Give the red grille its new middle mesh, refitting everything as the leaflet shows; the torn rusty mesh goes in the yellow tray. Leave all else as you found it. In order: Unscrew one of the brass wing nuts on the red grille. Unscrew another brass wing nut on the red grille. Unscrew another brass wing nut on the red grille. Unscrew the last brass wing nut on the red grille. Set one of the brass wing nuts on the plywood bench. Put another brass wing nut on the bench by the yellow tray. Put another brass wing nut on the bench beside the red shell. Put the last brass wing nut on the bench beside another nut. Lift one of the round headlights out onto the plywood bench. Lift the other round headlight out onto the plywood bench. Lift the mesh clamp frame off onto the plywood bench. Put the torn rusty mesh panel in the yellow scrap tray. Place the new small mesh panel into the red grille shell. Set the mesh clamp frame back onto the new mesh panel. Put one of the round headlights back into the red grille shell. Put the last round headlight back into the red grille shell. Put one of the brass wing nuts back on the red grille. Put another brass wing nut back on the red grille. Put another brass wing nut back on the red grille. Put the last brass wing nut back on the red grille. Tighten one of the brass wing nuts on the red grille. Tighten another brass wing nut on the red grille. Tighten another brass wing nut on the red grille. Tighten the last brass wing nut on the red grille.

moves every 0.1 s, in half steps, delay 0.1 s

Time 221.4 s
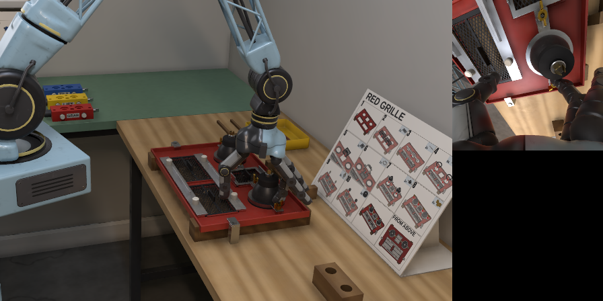C524 R524674575495600500600505501103t500432676i530624657m500558679r470623659e469506560

R500500469m500510499
R493502466m500508499
R486502469m500503499
R481500474m500498500
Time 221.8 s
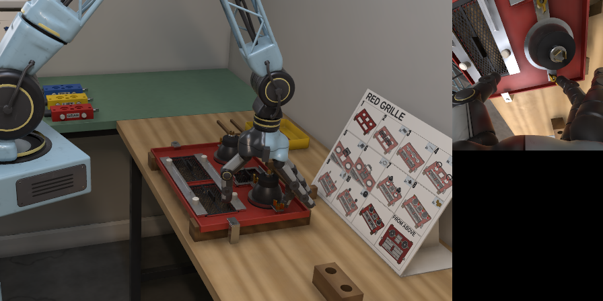C524 R524674571495600500600505502116t500433676i530624657m500572677r470623659e469505557

R477500483m500495501
R477500493m500492501
R481500504m500490501
R485500513m500490501
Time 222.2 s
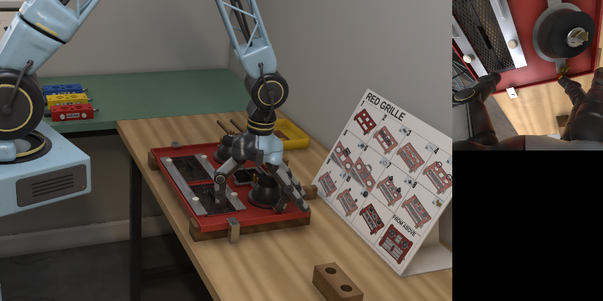C524 R520674567495600500600505501117t500433676i530624657m500574677r470623659e468504555

R491500523m500490501
R498500528m500491501
R508500530m500493501
R517500530
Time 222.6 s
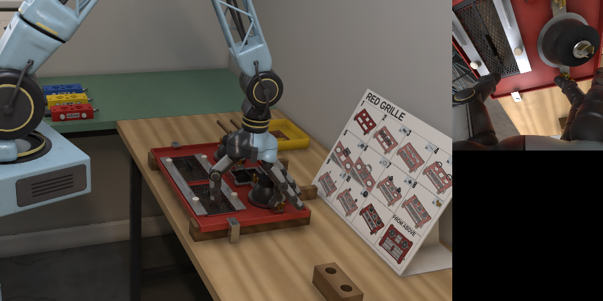C524 R518674570495600500600505500108t500433676i530624657m500564678r470623659e467503557

R522500525m500500501
R523502517m500504500
R522498502m500506500
R516496491m500508500
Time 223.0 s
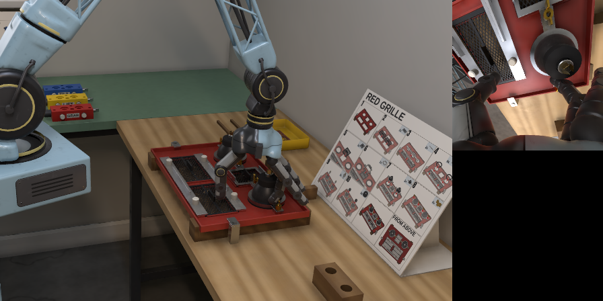C524 R521674575495600500600505500101t500432676i530624657m500557679r470623659e468505560

R510496490m500510500
Rm500510499
Rm500512499
Rm500512498
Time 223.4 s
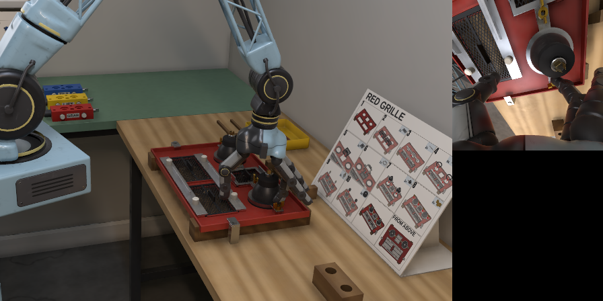C524 R523674575494600500600505502103t500433676i530624657m500559679r470623659e468505559

Rm500511498
R505500495m500509498
R507498493
R508498491
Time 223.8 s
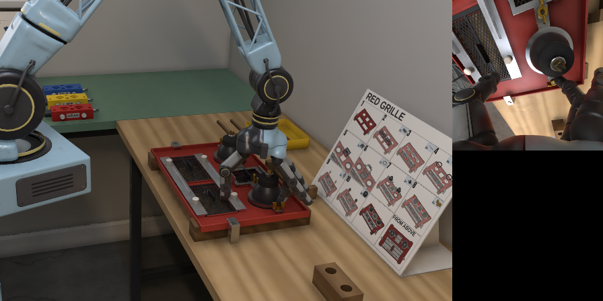C524 R524674574495600500600505501111t500433676i530624657m500567678r470623659e469505559

R508500489
R507500487m500502500
R503500486
R501498486m500499500
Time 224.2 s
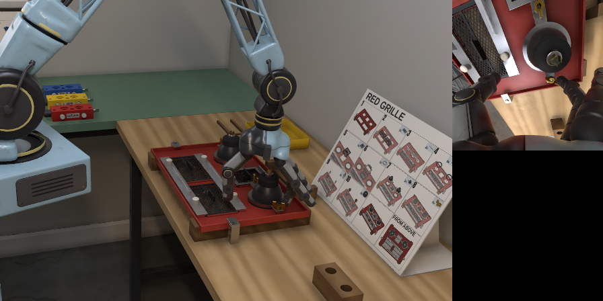C524 R525674573495600500600505501114t500433676i530624657m500571677r470623659e469506558

R498498487m500498501
R496500489m500497501
R496500489m500496501
R494500491m500495501
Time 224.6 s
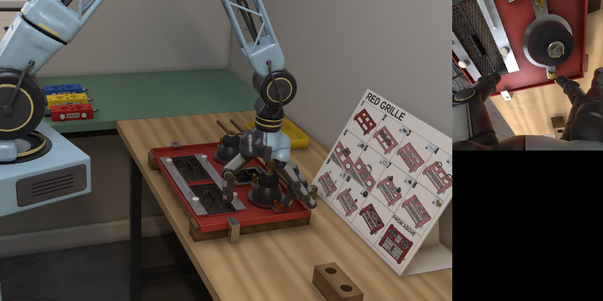C524 R525673570495600500600505501115t500433676i530624657m500571678r470623659e469505556

R492500490m500494500
R489500492m500493500
R489500496m500493500
R486500497m500492501
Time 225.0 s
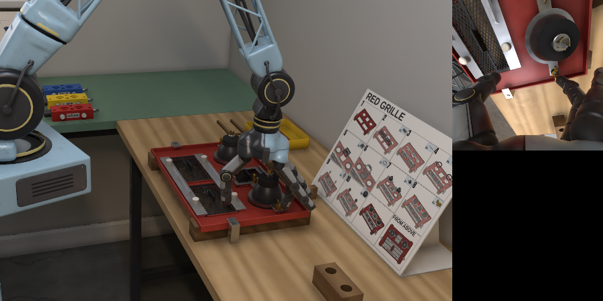C524 R524673568495600500600505501113t500433676i530624657m500570678r470623659e469504555

R486500499m500491501
R500500500500500500500m500490501
R504500499m500488501
R500500498m500488501
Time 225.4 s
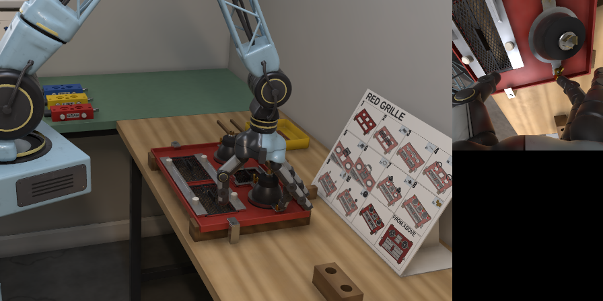C524 R523673568495600500600505501114t500433676i530624657m500570677r470623659e468504555

hold
Rm500490501
hold
hold
R490500498500502502500m500490501
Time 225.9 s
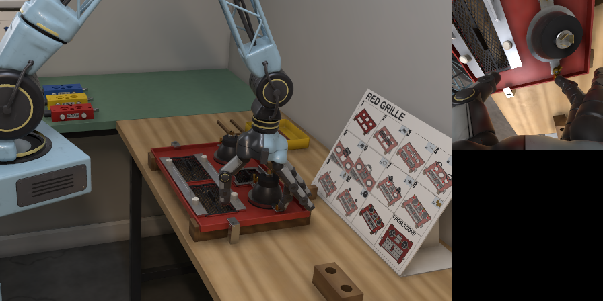C524 R523673567495600500600505501111t500433676i530624657m500567678r470623659e468504555

R484502499m500489501
R481502502
R483502505
R485502503m500486502
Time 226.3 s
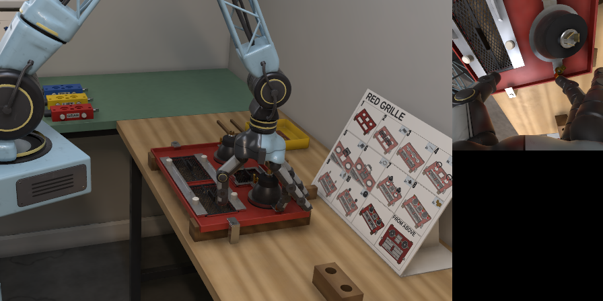C524 R522673567495600500600505500113t500433676i530624657m500569677r470623659e468504555

R489502502500500502500m500484502
Rm500482502
Rm500480502
Rm500479502
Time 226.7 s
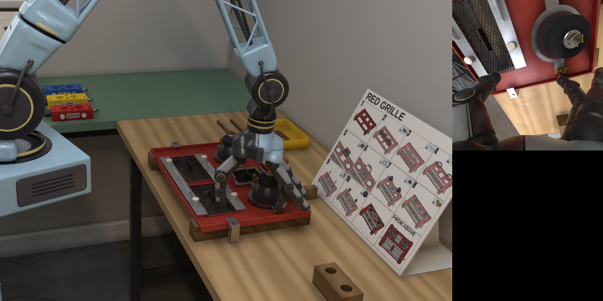C524 R521673567495600500600505500115t500433676i530624657m500571677r470623659e467503555

R489502502m500478501
R487502504m500477501
hold
Rm500476501
